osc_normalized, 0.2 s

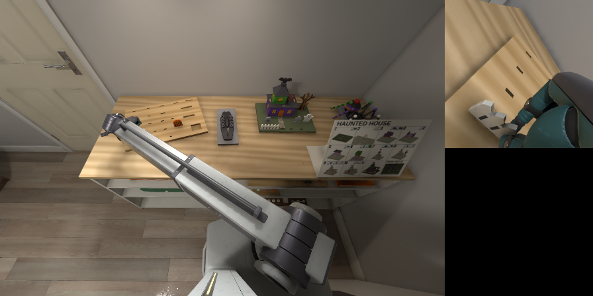R 617 656 48, 6 -16 -99, 95 30 1, 0, tips 21 38 122, 20 54 121, 5 29 74, -8 26 70, -18 29 63. Base. Head 0 57. Camera 23 173 799, 54 0 -84, 0 -100 0

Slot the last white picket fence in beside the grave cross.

[0.001, -0.007, 0.131, 0.000, 0.000, 0.000, 1.00, -0.003, -0.025, 0.011, 0.003, 0.012, 0.005, 0.000, 0.000, 0.000, 0.000, 0.000, 0.000, 0.000, 0.000, 0.000, 0.000, 0.000, 0.000, 0.000, 0.000]
